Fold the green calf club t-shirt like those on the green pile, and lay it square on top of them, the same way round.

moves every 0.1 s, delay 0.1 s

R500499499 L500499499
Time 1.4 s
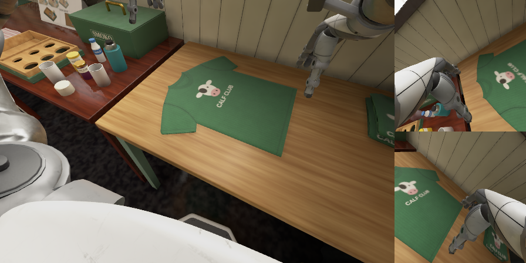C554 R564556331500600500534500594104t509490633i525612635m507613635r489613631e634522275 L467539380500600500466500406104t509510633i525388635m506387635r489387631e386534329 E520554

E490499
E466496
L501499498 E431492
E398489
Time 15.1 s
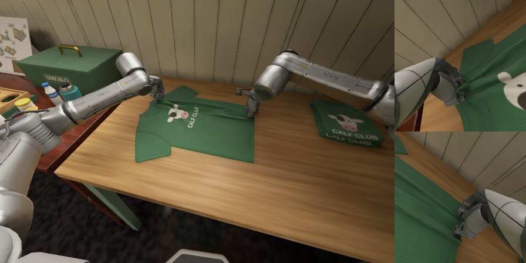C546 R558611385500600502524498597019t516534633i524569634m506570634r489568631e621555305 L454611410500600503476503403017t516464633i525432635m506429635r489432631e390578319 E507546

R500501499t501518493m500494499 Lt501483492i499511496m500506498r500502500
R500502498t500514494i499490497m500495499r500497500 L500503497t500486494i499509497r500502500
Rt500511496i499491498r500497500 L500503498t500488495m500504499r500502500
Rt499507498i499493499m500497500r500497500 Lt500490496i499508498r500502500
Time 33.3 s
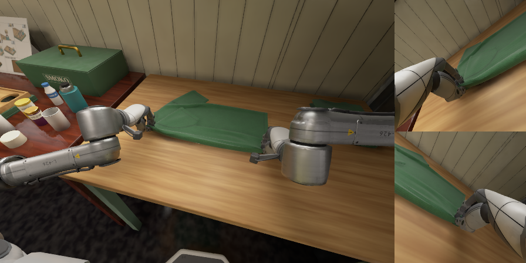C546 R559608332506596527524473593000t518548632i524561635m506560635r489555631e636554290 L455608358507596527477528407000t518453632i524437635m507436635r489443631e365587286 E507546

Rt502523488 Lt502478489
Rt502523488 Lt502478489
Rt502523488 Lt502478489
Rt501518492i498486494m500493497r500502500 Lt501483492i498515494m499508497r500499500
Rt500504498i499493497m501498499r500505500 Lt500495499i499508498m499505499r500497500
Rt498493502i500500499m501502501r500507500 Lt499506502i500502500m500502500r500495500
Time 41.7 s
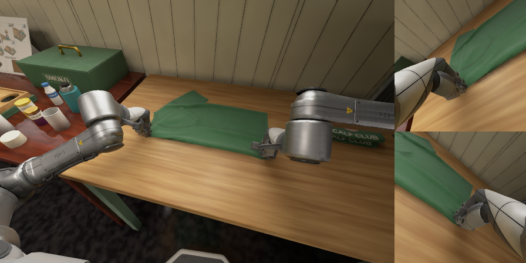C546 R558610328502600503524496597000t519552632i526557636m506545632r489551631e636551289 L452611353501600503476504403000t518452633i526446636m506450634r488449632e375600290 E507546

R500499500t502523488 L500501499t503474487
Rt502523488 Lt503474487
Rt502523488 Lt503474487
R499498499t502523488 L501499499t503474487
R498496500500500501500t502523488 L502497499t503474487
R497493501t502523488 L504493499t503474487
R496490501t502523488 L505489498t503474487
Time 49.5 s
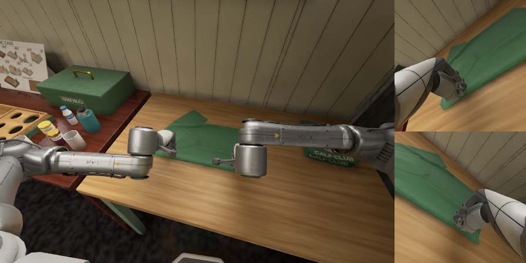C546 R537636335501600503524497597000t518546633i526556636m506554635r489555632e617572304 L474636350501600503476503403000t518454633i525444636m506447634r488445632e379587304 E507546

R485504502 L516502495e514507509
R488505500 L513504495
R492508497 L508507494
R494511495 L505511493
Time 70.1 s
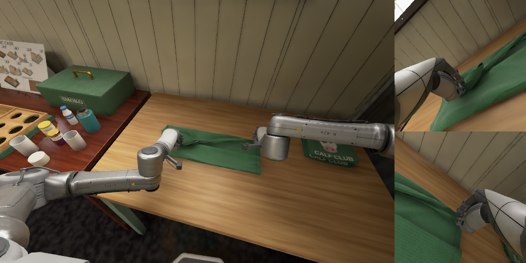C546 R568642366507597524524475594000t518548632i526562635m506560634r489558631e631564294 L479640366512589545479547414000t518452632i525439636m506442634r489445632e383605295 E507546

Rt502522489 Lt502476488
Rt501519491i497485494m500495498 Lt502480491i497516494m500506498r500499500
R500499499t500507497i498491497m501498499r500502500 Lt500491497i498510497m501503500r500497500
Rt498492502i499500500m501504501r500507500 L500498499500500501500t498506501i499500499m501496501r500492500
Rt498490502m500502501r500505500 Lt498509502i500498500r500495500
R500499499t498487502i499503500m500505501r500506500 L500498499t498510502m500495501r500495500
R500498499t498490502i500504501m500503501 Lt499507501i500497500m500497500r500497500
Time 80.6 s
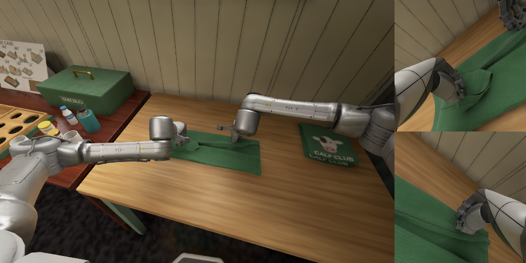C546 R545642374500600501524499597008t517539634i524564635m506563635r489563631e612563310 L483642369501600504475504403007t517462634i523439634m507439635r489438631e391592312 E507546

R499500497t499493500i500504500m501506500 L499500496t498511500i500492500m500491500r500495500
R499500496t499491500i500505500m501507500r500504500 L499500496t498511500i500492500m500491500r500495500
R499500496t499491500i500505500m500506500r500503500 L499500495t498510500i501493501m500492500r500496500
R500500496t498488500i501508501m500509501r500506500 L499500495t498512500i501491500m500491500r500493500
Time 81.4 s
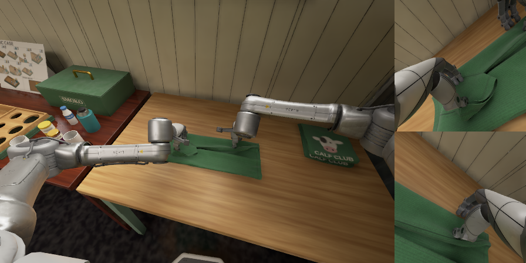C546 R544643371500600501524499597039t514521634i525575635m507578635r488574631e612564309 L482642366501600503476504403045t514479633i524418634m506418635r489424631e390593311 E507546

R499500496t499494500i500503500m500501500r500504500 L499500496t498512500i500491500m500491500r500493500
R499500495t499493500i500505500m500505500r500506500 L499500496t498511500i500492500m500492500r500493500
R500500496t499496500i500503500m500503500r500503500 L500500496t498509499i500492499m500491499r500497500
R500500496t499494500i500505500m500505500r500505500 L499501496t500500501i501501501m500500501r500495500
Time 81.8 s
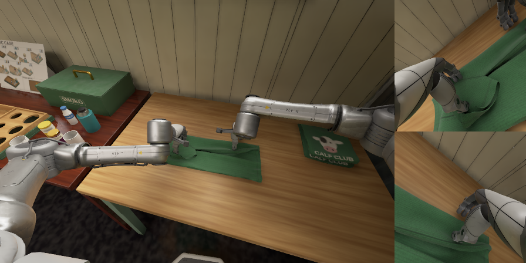C546 R544643370500600500524500597050t513514633i525580635m506581635r488581631e613564309 L482642365501600504476504403064t512489633i524409635m506408634r489415631e390593310 E507546

R500500496t500497500i500503500m500502500r500502500 L499501496t500495501i500504501m500502501r500499500
R499500496t499495500i500505500m500505500r500505500 L499500496t501486500i500510501m500505501
R499500497t500498500i500502500m500502500r500502500 L499501496t501479497i499513499m500506499
R499500497t499495500i500505500m500505500r500505500 L499501496t501484498i500509499m500504500r500499500
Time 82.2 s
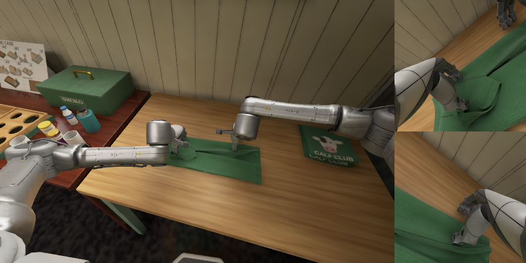C546 R543643369500600500524500597059t512511633i525586635m506586635r488586631e613564309 L481642363501600503475503403049t514478633i525415636m506411635r489413631e389593310 E507546

R500500496t500498500i500502500m500502500r500502500 L499501496t499497499i500503499m500503500r501500500
R500501496t499495500i500505500m500505500r500505500 L500500496t497513502i500494501m501498501r500497500
R500501496t499495500i500504500m500504500r500504500 L500501496t497520502i500489501m500494501r500493500
R499500496r500504500 L500501496t496523500i500486500m500491500r500491500
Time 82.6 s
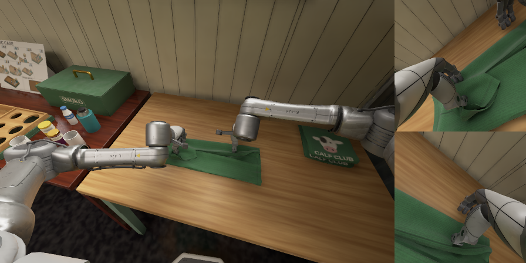C546 R543643368500600500524500597064t512509633i525590635m507590635r488590631e613564309 L481642362501600504476504403049t514478634i525415636m506412635r489412631e389594309 E507546

Lt497519499i500487499m500491500r500494500
R500501499t500499500 Lt498516499i500490499m500493500
Lt498513499
Rt500501500 Li501496500
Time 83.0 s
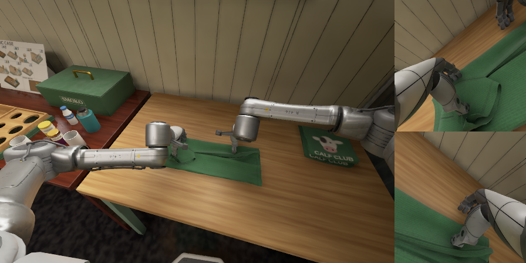C546 R543643368500600500524500597070t511506633i525592635m507592635r488593631e613564309 L481642362501600503476503403074t511493634i524402635m506403635r489404631e389594309 E507546

Lt500499500i500503500m500501500r500503500
Rt500502500 Lt500488500i500509500m500504500r500505500
Rt500503501 Lt501479499i499514500m500507499
Lt501477498i499514500m500507499r500503500
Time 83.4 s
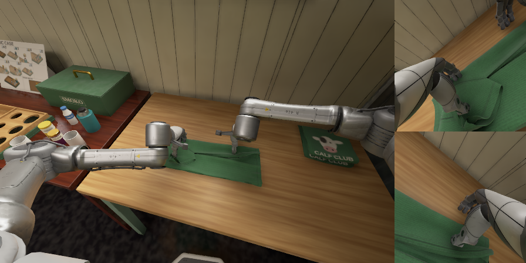C546 R543643368500600500524500597069t511506633i525592635m507592635r488593631e613564309 L481642362501600503476503403068t512490634i525406635m506406635r489408631e389594309 E507546

Rt501504501 Lt501485499i500511500m500507500r500505500
Lt500492499i500509499m500508500r500508500
Rt501504500 Lt499499500m500507501r500510500
Rt501505500 Lt499501500i500505500r500509500
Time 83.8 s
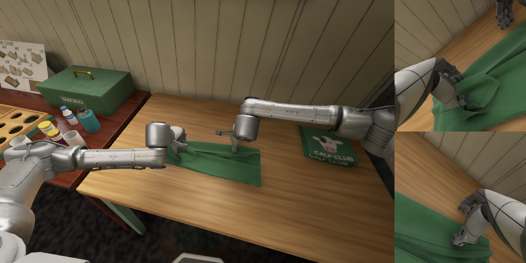C546 R543643368500600500524500597068t511507634i525592635m507592635r488593631e613564309 L481642362501600504476504403040t515473633i524418635m506416634r489415631e389594309 E507546

Lt499502501m500503501r500507500
Rt501505500 Lt499502501i500501501
Lt499502501i500501500m500502500r500503500
L500501499i500502500m500502500r500503500
hold
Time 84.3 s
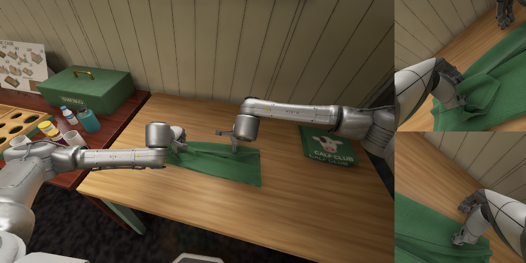C546 R543643368500600500524500597066t512509634i525592635m507592635r488593631e613564309 L481642362501600504476504403038t515474634i524420635m506420635r489424632e389594309 E507546

Lr500502500
Lm500501500
hold
Lr500501500
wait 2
Lt500502500
Ri500501500m500501500
Lt499503500i501500500r500498500
Lt499504500i500499500m500498500r500494500
Lt499504500i500498500r500492500
Lt499504500m500498500
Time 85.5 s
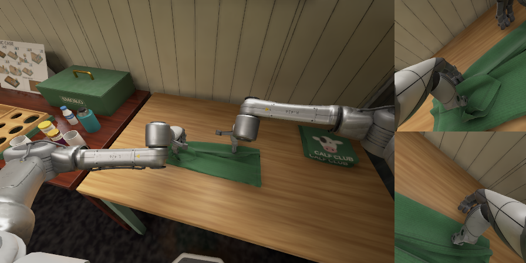C546 R543643368500600500524500597067t512509634i525592635m507593635r488593631e613564309 L481642362501600504476504403040t514476634i525420635m506420635r489423632e389594309 E507546

Rt500503500 Li500498500
Lt499505501i500497500m501496501r500498500
Lt499506501i500496500m501495501r500498500
Lt499506501i500496501
Lt499505500i500497500m500496500
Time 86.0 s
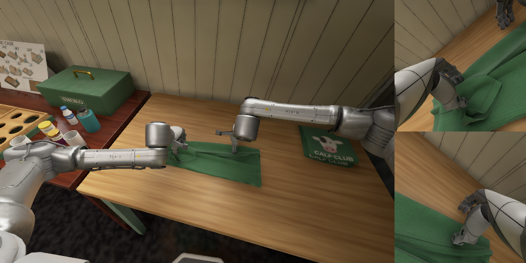C546 R543643368500600500524500597067t512510634i525592635m507593635r488593631e613564309 L481642362501600504476504403047t514480634i525418635m507417635r489417632e389594309 E507546

Lt499506500i500496500m500496500r500498500
Rt500502500 Lt499507500i500496500m500495500r500497500
Lt499506500i500496500
Lt499507500i500495500m500495500r500496500
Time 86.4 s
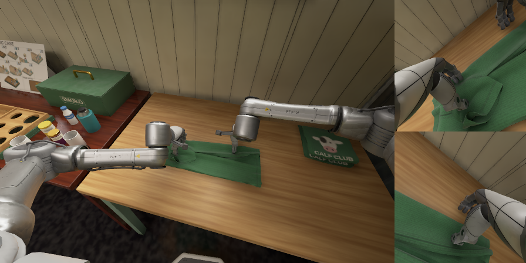C546 R543643368500600500524500597067t512509634i525592635m507593635r488593631e613564309 L481642362501600503476504403055t513485634i525413635m507413635r489415632e389594309 E507546

Lt499507500i500495500m500495500r500496500
Lt499508500i500494500m499494500r500495500
Lt499507499i500495500m499495500
Lt499507499i500494499m500494500r500496500
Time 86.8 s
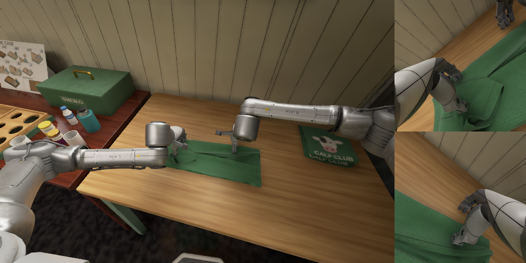C546 R543643368500600500524500597067t512509634i525592635m507593635r488593631e613564309 L481642362501600503476503403066t512490634i525408635m507408635r489410632e389594309 E507546

Lt499508499i500493499m500493500r500495500
Lt499508500i500494500
Lt499509499i500495500m500494500r500496500
Lt499509499i500495500m500494500r500497500
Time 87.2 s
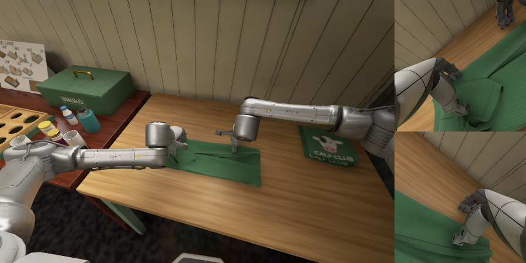C546 R543643368500600500524500597067t512509634i525592635m507593635r488593631e613564309 L481642362501600503476503403076t511495633i525402635m506403635r489405632e389594309 E507546

R501500500t500501500i500502500m500502500r500502500 L500500499t499510499i500495500m500493501r500496500
R501498500 L500498499i500495500m500493501
R500495500t500500499 L500495499t499509500i500495500m500493501r500496500
R500491499t500499500 L501491499
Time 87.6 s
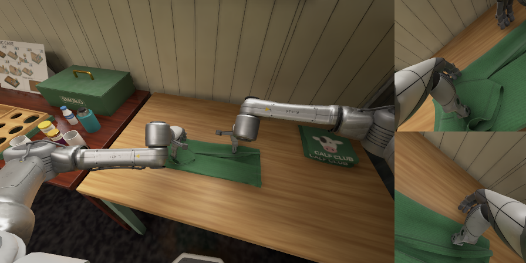C546 R543643368500600500524500597069t512509634i525594635m507594635r488594631e613564309 L481642362501600503476503403088t510501633i525397635m506398635r489400632e389594309 E507546

R500487499 L501487499t500497501i500501501m500499500r500500499
R500483499 L500484499t501483501i500509501m500505499r500504499
R500481499t500499500 L500481499t502471501i499516501m500510499r500504500
R500478499 L500479500t500501500i500498500m501500500r500498500
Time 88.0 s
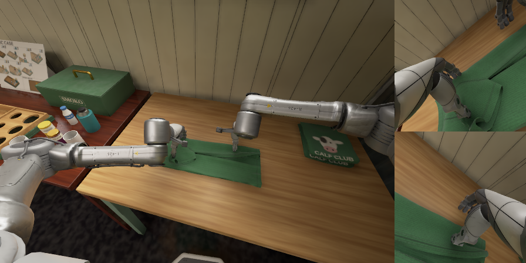C546 R543638368500600501524499597070t512508634i525594635m507594635r488594631e614561309 L481638361501600503476503403088t510500634i525397636m506395636r489400631e388592310 E507546

R500479499 L500481500t499509499i500495499m500499500
R500486499 L500488499t498510499i501497499m500501500r499500500
Lt499504499i500500499m500501500r500499500
hold
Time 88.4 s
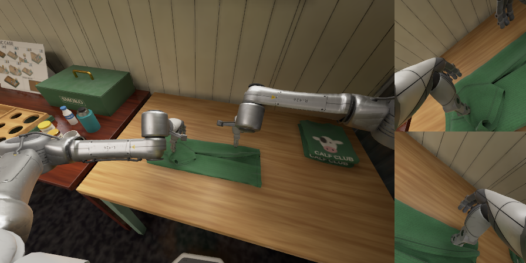C546 R543631368500600501524499597071t512507634i525594635m507594635r488595631e615557309 L481631362501600503476504403083t511498634i525399636m506398635r489399631e388588312 E507546

hold
hold
hold
B494503495
B482508484
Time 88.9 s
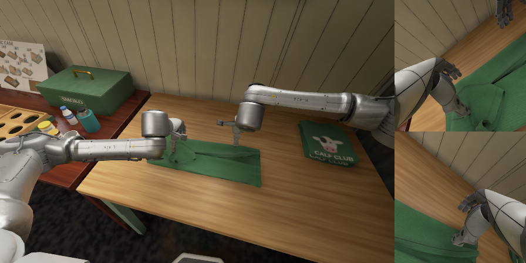C546 R543631368500600501524499597071t512507634i525594635m507594635r488595631e615556309 L481631362501600503476503403084t510499634i525399635m507399635r489398631e388588312 E507546

B467515472
B458520464
B458520464
B466516471
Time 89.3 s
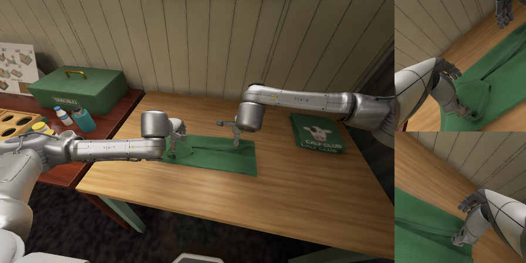C546 R543631366500600500524500597071t512507634i525594635m507595635r488595631e614556308 L480631361501600503476503403084t510499634i525399635m507399635r489398631e387588310 E507546

B481508483
hold
hold
hold
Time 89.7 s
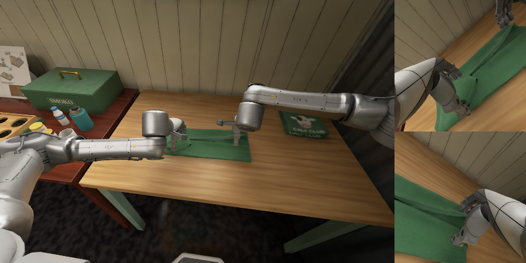C546 R543631369501600501524499597071t512507634i525594635m507595635r488595631e615557311 L481631363501600504476504403084t510499634i525399635m507399635r489398631e389589313 E507546

hold
hold
hold
hold
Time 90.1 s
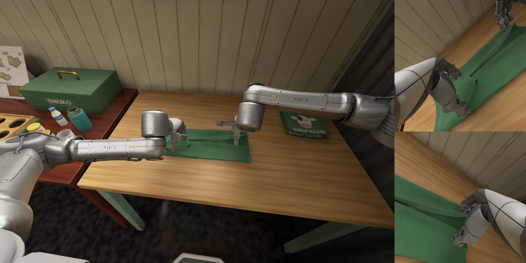C546 R543630367500600501524499597071t512507634i525594635m507595635r488595631e615556309 L481631361501600504475504403084t510499634i525399635m507399635r489398631e388588312 E507546

hold
hold
hold
R505496503499499500500 L496496494499498500500t500499500i500501500r500502500
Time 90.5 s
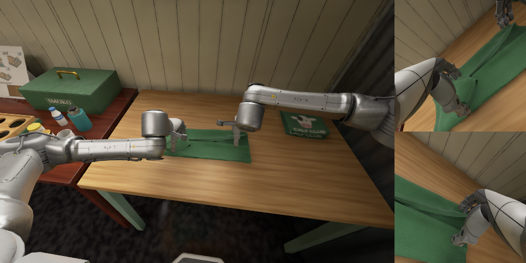C546 R543631367500600500524500597071t512507634i525594635m507595635r488595631e614556309 L481631361501600503476503403084t510499634i525399635m507399635r489398631e388588311 E507546

R510494507497498501500 L492494490497497501500t500494501i500504501m500502500r500503500
R513494509496497501500 L490493488496496501500t500498500i500502500m500501500r500502500
R513495508496497501500 L491493487495496501500t500497500i500503500m500504500r500503500
R512496508497497501500 L491494487495496501500t500494500i500503500m500502500r500502500
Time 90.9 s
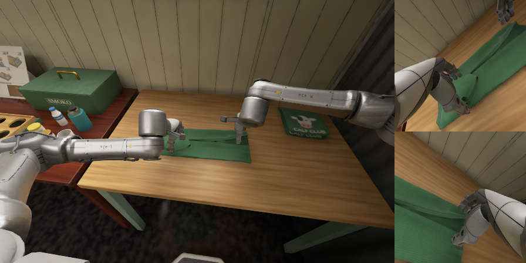C546 R546629370500600497522503598071t512507634i525594635m507595635r488595631e616555308 L478629358500600500479500402079t511496634i525402636m507400635r489401631e386587311 E507546

R511497508497497502500 L492495488496497501500t500500499i500501500m500501500
R510499507497497501500 L492498488496498501500t500501500r500501500
R510500506497498501500 L492499487496498501500t500496500i500503500m500503500r500502500
R510502505497498501500 L492499487496498501500t500499500i500501500m500501500
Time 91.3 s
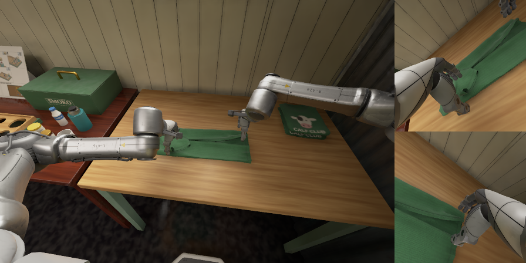C546 R551629374499600491517509598071t512507634i525594635m507595635r488595631e619554306 L474628353499600493484493402076t511495634i525403636m507402635r489403631e383585309 E507546

R511504505497498501500 L493500486495498501500r500502500
R510507505497497500500 L493501486495498501500t500501500i501500500m500502500
R508508505497497500500 L494501486496498501500i500501500m500502500
R506508503 L495501489497499501500t500496500m500501500
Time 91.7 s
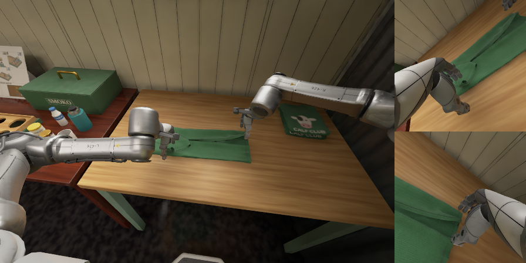C546 R555630376498599487514513598071t512507634i525594635m507595635r488595631e620555305 L471628348499599488486488402073t511493634i525405636m507403635r489405631e382585308 E507546

R504508502499499501500 L497501492t500499500m500501500
R503508500 L498502495499500500500
R501507499 L499503497
R500506498 L500504498t500501500
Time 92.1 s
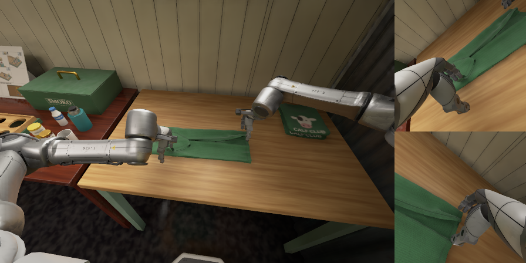C546 R557634377498599485512516598071t512507634i525594635m507595635r488595631e620557305 L470629345498599485488485402070t512491634i525406636m507405635r489405631e381585307 E507546

R500506497 L501505498
R501506497 L500506498
R501506497 L500507498
R500505496 L500506498
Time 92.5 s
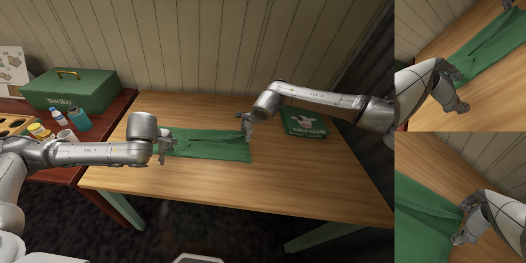C546 R557637376498599485512515598071t512507634i525594635m507595635r488595631e620558305 L470631344498599485488484402070t512492634i525406636m507405635r489405631e381586306 E507546

R499503496 L500505499
R500501495 L500505500e501500501
R500500494 L500505500
R500500492 L500504501
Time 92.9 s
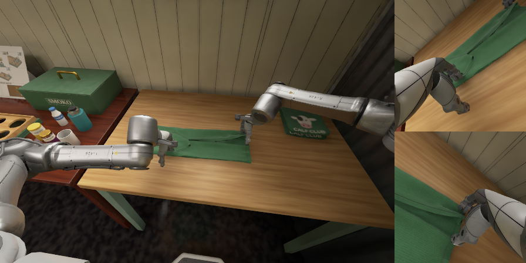C546 R557639375498599485512515598071t512507634i525594635m507595635r488595631e620559305 L470634344498599485488484402070t512492634i525406636m507405635r489405631e381587306 E507546

R498499490 L501504502
R498499488 L501504503
R498499488 L501504504
R499500489 L500503503
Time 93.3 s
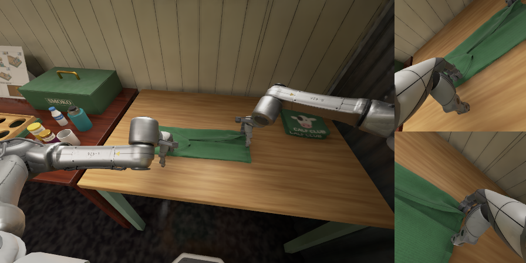C546 R556639372498599485512515598071t512507634i525594635m507595635r488595631e621559303 L470636345498599485488485402070t512492634i525406636m507405635r489405631e381588306 E507546

R499500489 L500503502
R499499489 L501502502
R499499489 L501502501
R499500490 L501502501
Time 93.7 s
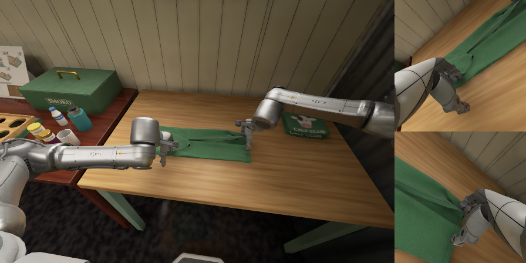C546 R556639368498599485512515598071t512507634i525594635m507595635r488595631e623559302 L470637347498599485488485402070t512492634i525406636m507405635r489405631e381588306 E507546

R499500489 L500502501
R499499490 L500501501
R499499491 L500501501
R499500492 L500501500
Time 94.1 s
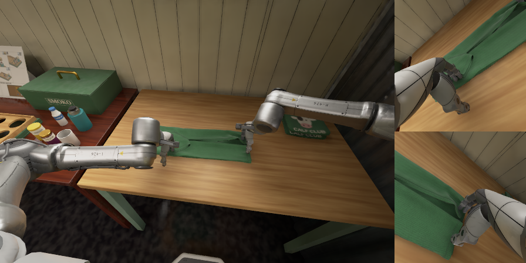C546 R555639363498599485512515598071t512507634i525594635m507595635r488595631e624558301 L470638348498599485488485402070t512492634i525406636m507405635r489405631e382589306 E507546

R499500493 L500501500t500501500
R499500494
R500500496t500499500i500501500m500501500r500501500 L500500499t500501500i500499500m500499500r500499500
R500501497
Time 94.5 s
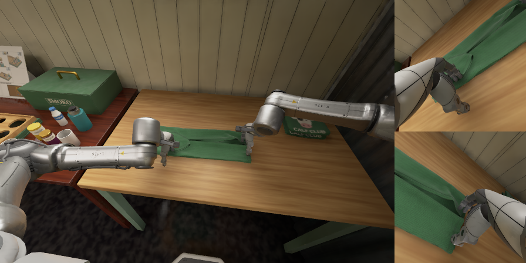C546 R555639361498599485512515598071t512507634i525594635m507595635r488595631e625558301 L470639348498599485488485402071t512492634i525406636m507405635r489405631e382589306 E507546

R500501497r500502500 L500500499t500501500i500498500
R500501497t500499500i500501500m500501500 L500500499i500499500r500499500
R500501498 Lt500501500
hold
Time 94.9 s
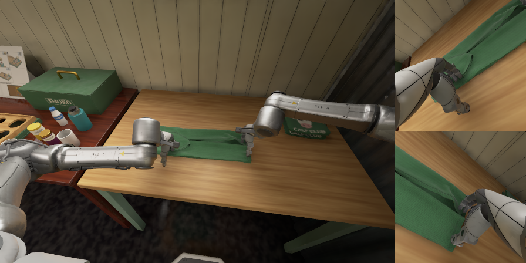C546 R555640360498599485512515598072t511507634i525595635m507596635r488596631e625559300 L470639348498599485488485402072t511493634i525404636m507405635r489404631e382589306 E507546

hold
hold
R500495499t500499500 L500494500t500501500i500499500m500499500
R499491500499500499500 L500489501
R499489501 L500487502
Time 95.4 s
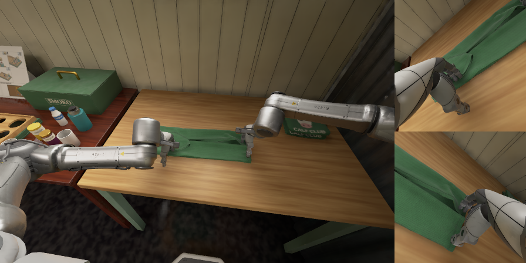C546 R555640360498599485512515598073t511506634i525596635m507596635r488596631e625559300 L470639348498599485488485402073t511494634i525404636m507405635r489404631e382589306 E507546

R498489502 L499488503
R498490503 L499489505
R496491504 L498490507
R494492505 L497491513
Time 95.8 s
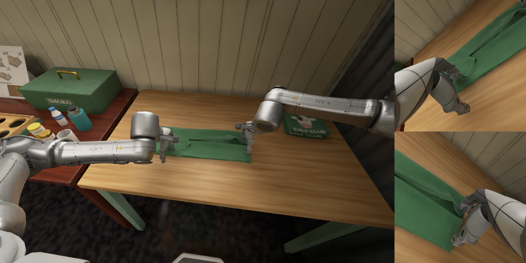C546 R554636361499599484512516598074t511506634i525596635m507596635r488596631e624556301 L470634350498599485488485402074t511494634i525404636m507404635r489404631e382586307 E507546

R491492506 L495492519
R489493507 L494492524
R487494508 L493493526
R487495507 L493494526500500500500e502489507
